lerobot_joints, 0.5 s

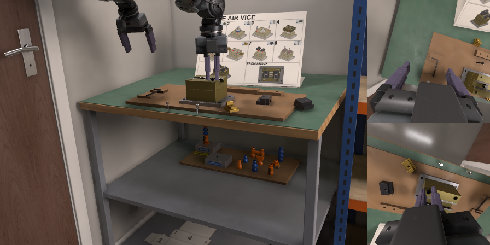R joints -24 -9 -35 91 56 -66 129, 208 -39 107, 0 0 -100, -47 88 1, 16. L joints -42 9 -2 120 1 -55 14, 257 270 182, 37 4 -93, 11 -99 0, 94. Torso joints 713. Base. Camera -798 -549 341, 80 50 -32, 51 -86 -6
{"right_j1.pos": -23.5, "right_j2.pos": -8.5, "right_j3.pos": -35.3, "right_j4.pos": 91.2, "right_j5.pos": 55.8, "right_j6.pos": -66.1, "right_j7.pos": 129.4, "right_grip.pos": 17, "left_j1.pos": -42.5, "left_j2.pos": 8.9, "left_j3.pos": -2.3, "left_j4.pos": 119.7, "left_j5.pos": 1.0, "left_j6.pos": -55.3, "left_j7.pos": 14.0, "left_grip.pos": 100, "t1.pos": 713.4, "forward.pos": 0.0, "left.pos": 0.0, "turn_left.pos": 0.0}

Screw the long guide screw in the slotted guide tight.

{"right_j1.pos": -19.8, "right_j2.pos": 1.7, "right_j3.pos": -43.4, "right_j4.pos": 93.0, "right_j5.pos": 43.5, "right_j6.pos": -72.5, "right_j7.pos": 110.9, "right_grip.pos": 17, "left_j1.pos": -42.5, "left_j2.pos": 8.9, "left_j3.pos": -2.3, "left_j4.pos": 119.6, "left_j5.pos": 1.0, "left_j6.pos": -55.2, "left_j7.pos": 14.0, "left_grip.pos": 100, "t1.pos": 713.9, "forward.pos": 0.0, "left.pos": 0.0, "turn_left.pos": 0.0}
